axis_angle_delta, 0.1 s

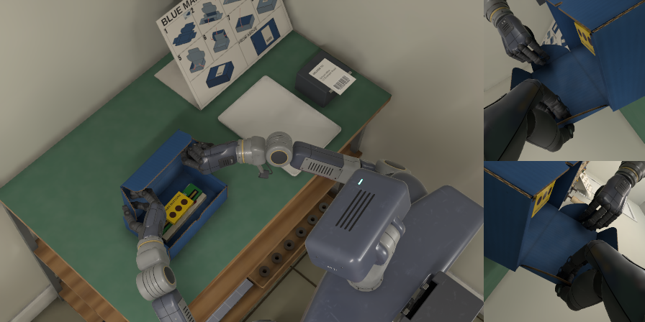R 601 -116 148, 98 6 -17, -6 100 0, 0, tips 14 36 122, 21 49 124, 6 53 120, -9 41 58, -21 40 52. L 592 93 147, 98 2 -18, -2 100 0, 7, tips 16 -34 122, 20 -47 123, 4 -64 123, -12 -68 121, -27 -61 109. Base. Camera -93 506 1604, 33 -40 -85, -75 -66 2

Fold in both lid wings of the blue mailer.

right position: -0.3 1.0 -0.2; rotation: 0.01 0.01 -1.00 7.3; thumb: 0.3 2.5 -1.0; index: -0.3 -1.4 -0.6; middle: 0.0 -0.2 0.0; ring: -0.1 0.1 -0.1; little: 0.0 0.0 0.0
left position: -0.2 -0.9 -0.3; rotation: 0.01 0.00 1.00 7.3; gripper: 0.0; thumb: 0.2 -2.1 -0.8; index: -0.1 1.4 -0.5; middle: 0.0 0.5 -0.1; ring: 0.0 0.1 0.0; little: 0.0 0.6 0.0
base: 0.0 0.0 0.0
